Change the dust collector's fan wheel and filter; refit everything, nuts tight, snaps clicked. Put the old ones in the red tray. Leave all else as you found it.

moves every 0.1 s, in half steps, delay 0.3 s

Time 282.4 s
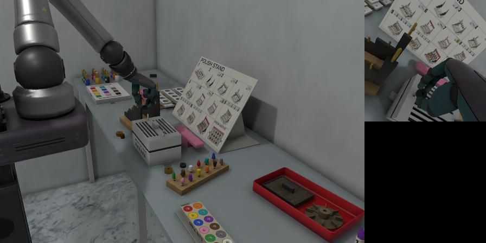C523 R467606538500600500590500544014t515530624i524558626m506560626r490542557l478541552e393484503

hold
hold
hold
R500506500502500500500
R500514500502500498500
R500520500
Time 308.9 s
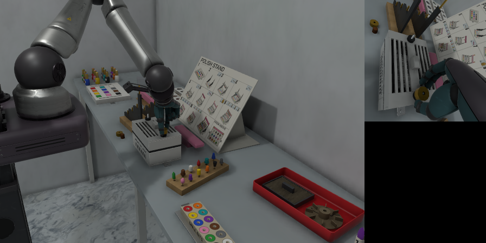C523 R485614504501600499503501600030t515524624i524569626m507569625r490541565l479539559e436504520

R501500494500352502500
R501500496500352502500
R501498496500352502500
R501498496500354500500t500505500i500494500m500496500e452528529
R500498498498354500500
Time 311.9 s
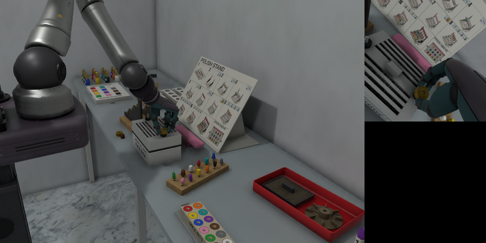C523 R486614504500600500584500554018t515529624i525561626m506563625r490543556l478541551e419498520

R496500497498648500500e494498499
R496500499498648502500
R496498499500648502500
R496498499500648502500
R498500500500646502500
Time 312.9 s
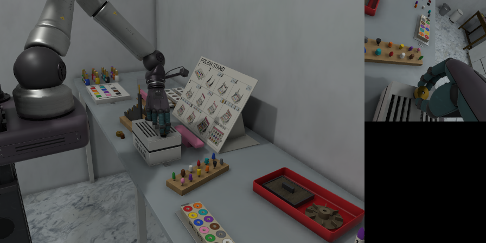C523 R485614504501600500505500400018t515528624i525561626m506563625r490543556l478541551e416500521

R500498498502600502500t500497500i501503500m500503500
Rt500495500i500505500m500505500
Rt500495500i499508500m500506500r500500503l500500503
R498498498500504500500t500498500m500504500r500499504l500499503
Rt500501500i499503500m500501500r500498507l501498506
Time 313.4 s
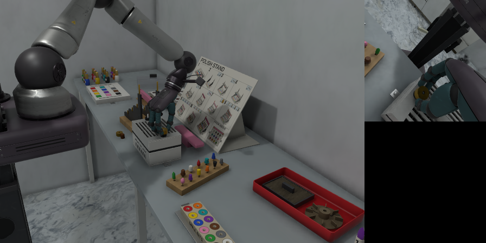C523 R485614504500600500423500436024t515526625i525564626m506566625r490543556l478541551e436507522

Rr500499504
Rr500500504l500500503
R498500498500476500500i500499500r500500502l500500502
R498500498500432500500r500500502l500500502
R498500498500388500500r500500502
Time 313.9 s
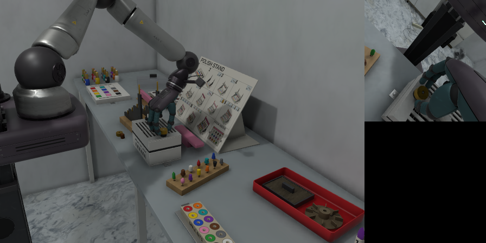C523 R485614504500600500421500439031t515524625i524570626m506569625r490541562l479539557e437507521

R498498498500364500500r500500502
R498498498500354500500r500499501
R498498500500352500500r500499501
R498498500498350500500
R498498500498350498500
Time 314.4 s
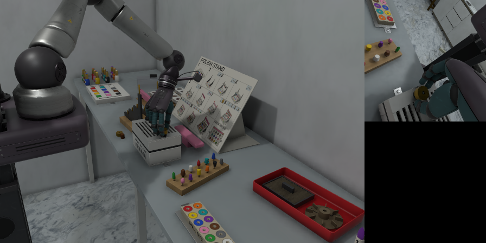C523 R485614504500600500467500405030t515524625i524569626m506569625r490541566l478539559e428504522

R498498498498350498500
R498498498500350498500
R498498498500352500500
R498498500500352500500
R498498500500352500500e498510508
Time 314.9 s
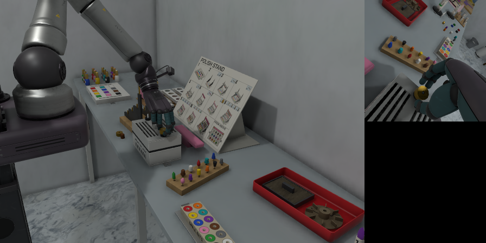C523 R486614504500600500565500424030t515524625i524569626m506569625r490540566l478540559e410496518

R494500499500350500500
R493500497500350500500
R493500495502352500500
R497500495502352500500e631546527
R497500495502352500500
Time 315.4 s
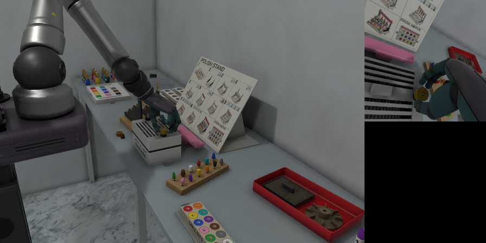C523 R486614504500600499598500518030t515524625i524569626m506569625r490540566l478540559e406494516

R497498495502352502500e633548507
R497498493502352502500
R499498494502352502500e598552500
R500498492502352502500
R499498494502352502500
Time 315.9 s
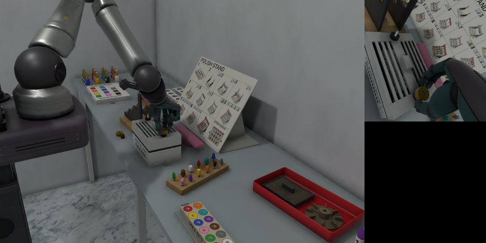C523 R485614504501600499534501594030t515524625i524569626m506569625r490540566l478540559e429503521

R499498494500352502500e535548511
R501498494500350502500
R501498496500352502500
R501498496500352502500e479540526
R500498498500354502500
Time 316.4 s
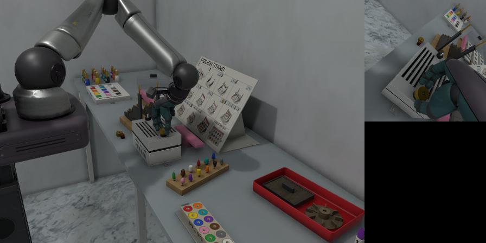C523 R485614504501600500436501577030t515524625i524569626m506569625r490540566l478540559e443512522

R500500498500352500500t500506500i500494500m500495500
R500498498500354500500
R500498498498378500500t500506500i500493500m500495500
R498498500498422502500t499500500i500493500m500495500
Rt499500499i500498499m500495500
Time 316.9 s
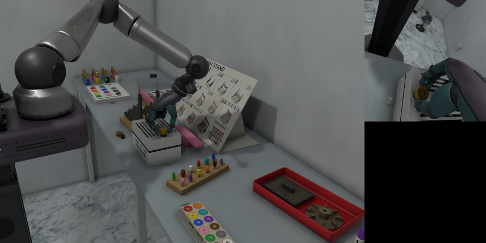C523 R485614504501600501401501483026t515526625i524567626m506567625r490540566l478540559e439519527

Rt499507498i499495498m500498499
R502500498500522498500t501518495i499492497m500496497r500500498l500500499
R501500496500568498500t502526492i498487496m499492496r500500497l501500497
R501498496502612498500t503527491i498485495m499490495e565498482
R499498496502638500500r500500497
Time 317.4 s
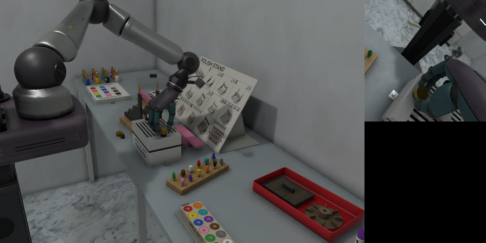C523 R485614504500600500419500442021t515527625i524564626m506563626r490540566l478540559e430519529

R499498496502646500500r500500497l500500498
R499498496502648502500t506525491l500500498
R499498496502650500500r500500497l500500498e531470475
R498498498502650500500t507525491r500500497l500501498
R498498498502650500500
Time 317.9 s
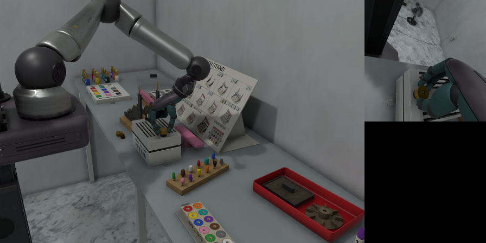C523 R485614504501600500401501517018t513529624i525563626m506562624r490540562l479540555e440518526

R498498498502650500500t508525491i496485495r500501498l500501498e478460488
R497498495502650500500
R496498497500650500500e433458499
R496498497500650500500r499501499l500501499
R496498497500650500500e389456503
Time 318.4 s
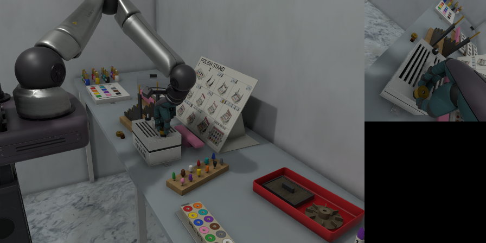C523 R486614504500600500465500594018t514529624i524563626m506562624r490540558l478541553e443511521

R496498497502650498500
R496498497502650498500m500492497r500501499e357458491
R496498497500650498500
R496498497500650500500
R496498497500650500500
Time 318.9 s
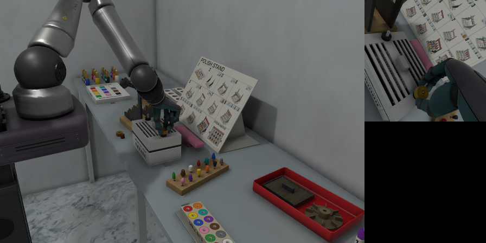C523 R486614504500600500563500578018t515529624i523563626m506561624r490541557l478542551e427502521

R498498498500650500500
R496498499500650500500e485484485
R496498499500650500500
R496498499500650500500e533518517
R496498499500650500500
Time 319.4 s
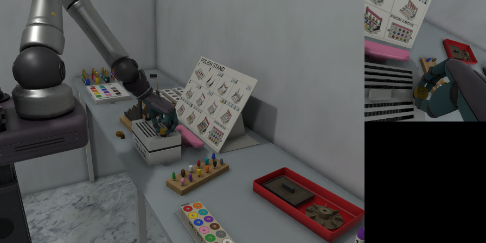C523 R486614503500600500599500485018t516528625i523563626m506561624r490542556l478542551e406493515

R498498500500650502500
R498498500500650502500
R500498500500648502500
R500498500500648502500
R500498500502648502500t502514497i499492498m500496499
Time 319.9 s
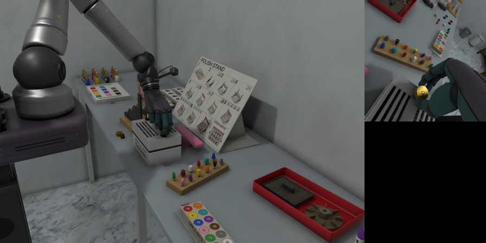C523 R485614503501600500536500407018t515529625i523563626m506561625r490542556l478542551e412496518

R500498498502650502500t500499500i500499500m500499500
R500498498502624502500t500497500i500502500m500502500
R500498498502580502500t501496500i500504500m500504500
Rt501495499i500507499m500506499r500499502l500499501
Rt501497500m500506500r500499504l500500503
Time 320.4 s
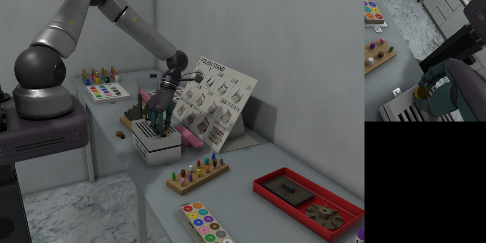C523 R485614504501600500438500421021t514527625i523564626m506562625r490542556l478542551e431505522

Rt500499500i500503499m501504500l500499504
R498500498t500501500r500499506
Ri500499500l501498505
Rr500499505l501498503
R498500498500476500500t500501500r500500502l501499503
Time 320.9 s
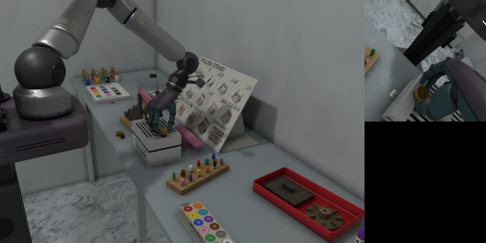C523 R485614504500600500421500439032t515523624i523570625m506570625r490541560l478541554e438506521

R498498498500432500500r500500502
R498498498500390498500l500500501
R498498498500364498500l500500501
R498498498500354498500
R498498498498350500500
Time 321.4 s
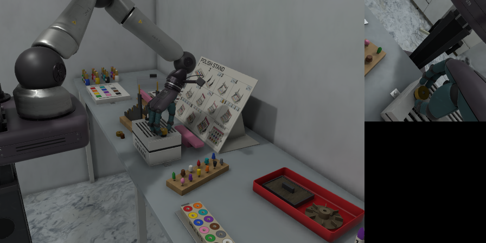C523 R485614504500600500434500425030t515524624i523569625m507570625r490540566l479539559e436506521

R500498500498350500500
R498498500498350500500
R498498500498350498500
R498498498500350498500
R498498498500352498500
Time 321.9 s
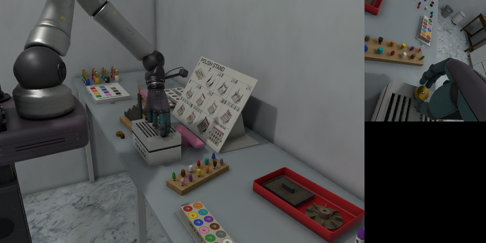C523 R485614504500600501519501402030t515524624i523569625m507570625r490540566l479539560e417499520

R498498500500352500500
R496498499500352500500e491516513
R494498499500350500500
R493500497500350500500
R493500497502352500500
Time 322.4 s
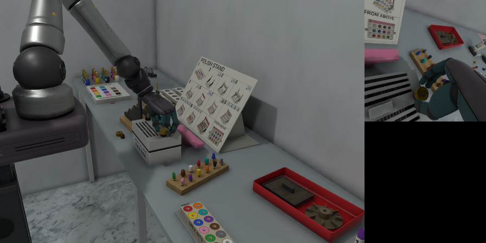C523 R486614504500600500597500477030t515524624i523569625m507570625r490540566l479539560e406493515

R497498495502352500500e629550529
R497498495502352500500
R499498494502352500500e635548506
R497498493502352502500
R499498494502352502500e600552501
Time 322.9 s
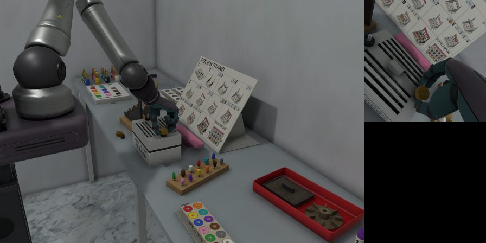C523 R485614504501600499569501572030t515524624i523569625m507570625r490540566l479539560e418500521

R499498494502350502500
R499498494502350502500
R501498494500352502500e535548511
R501498494500352502500
R501498496500352502500
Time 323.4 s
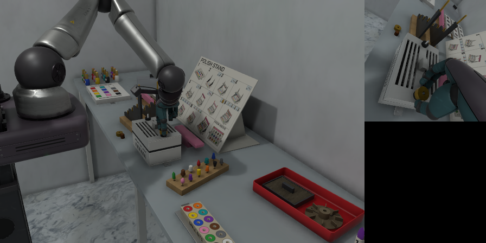C523 R485614504501600500472501596030t515524624i523569625m507570625r490540566l479539560e440510522

R500498498500352502500e477538524
R500498498500354502500
R500498498500354500500t500505500i500496500m500496500
R500498498500354500500
R500498498500378500500t500505500i500496500m500495500
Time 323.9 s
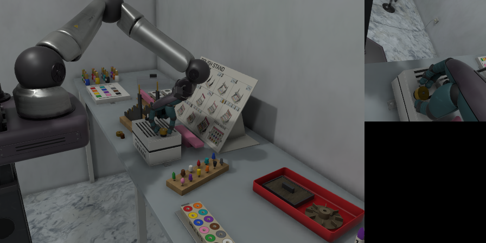C523 R485614504501600500403501524030t515524624i523569625m507570625r490540566l479539560e442518525

R500498498498422500500t500499500i500495500m500495500
R498498498498464500500t499499500m500495500
R498500498i500495500m500498500
R498500498500522500500t499508498i500498499e512508500
R500500498500568500500t501518495i499495498m499495497r500500497l500500498
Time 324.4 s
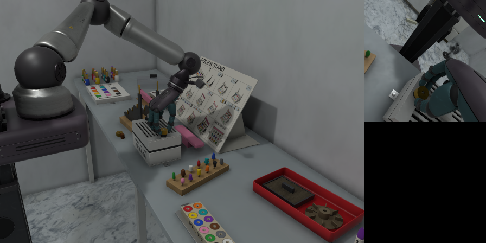C523 R485614504500600500417500444023t516526625i524564625m507564625r490540566l479539560e430520530

R500500498502612500500t502526492i498491497m499491496l501500497
R499500496502638500500t502522493r500500497
R499498496502646500500t502518495i499492498m500492497r500500497l501501497e562484473
R498498498502648500500t503520494i499491497m500491496r500500497
R498498498502648500500t504522493i499491497m500490496r500500497l500500498
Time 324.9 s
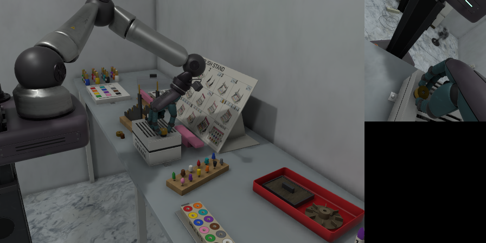C523 R485614504501600500403500477019t515529624i523563625m506563625r490540564l479539557e434521529

R498498498502648500500t504524492i498490497m499489496r500500497l500500498
R498498498502648500500l500500498e497462485
R498498498502648500500r500501497l500501498
R498500498500648500500
R498500498500648500500e437456498
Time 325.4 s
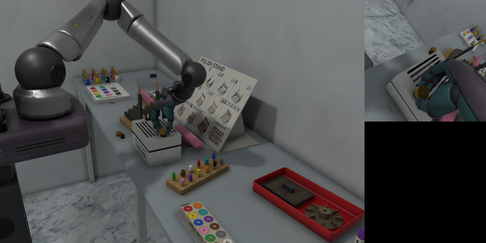C523 R485614504500600500430500572019t515529624i524562625m506563625r490540560l479540554e444516524

R498498498500648500500i499490496m500490495r500501499l500501499
R498498498500648498500e387456503
R498498498500648498500
R498498498500648498500m500490496r499501499l500501499e353458490
R498498498500648500500
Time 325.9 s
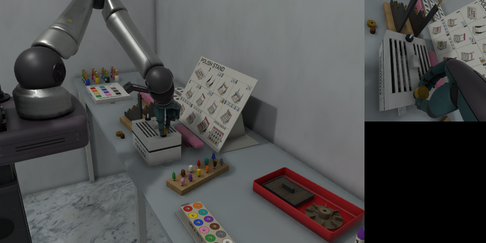C523 R485614504500600500527500596019t515529624i524562625m506563625r490541557l478541552e436507522

R496498497500648500500
R498498498500648498500
R498498498498648498500
R498498498498650500500
R496498497498650500500e521494496
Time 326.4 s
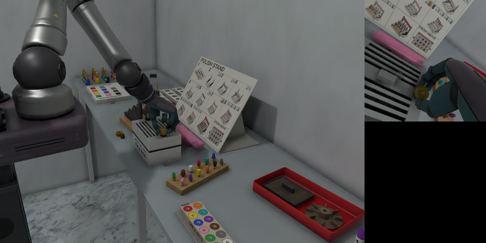C523 R485614504499600501597500526019t515529624i524562625m506563625r490542556l478542551e411497519

R496498499500648502500
R498498500500648502500
R498498500500648502500
R498498500500648502500
R498500498500648502500
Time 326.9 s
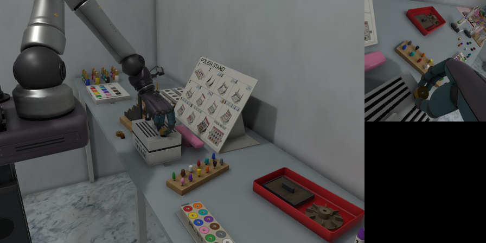C523 R485614504501600501571500429019t516528624i524562625m506563625r490542556l478542551e408493515

R498500498499646504500
R498498498499646504500t502513497i499495499m500495498
R498498498501646504500t500501500i500501500m500500501
R500498498502622502500t500498500i500502500m500502500
R500498498502578502500t500496500i500504500m500504500
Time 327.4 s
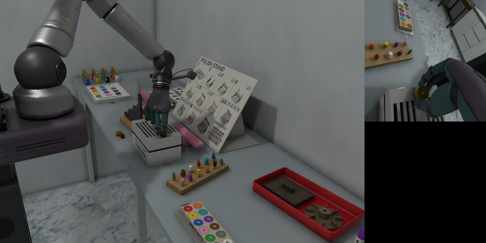C523 R485615504501600500474501403019t516528624i524562625m506563625r490542556l478542551e424501521

Ri500504500m500504499
hold
R500500498500502500500i500502500m500502500r500499502l500499501
R500500498i500502500r500498506l501498505
Rm500501501l501497505
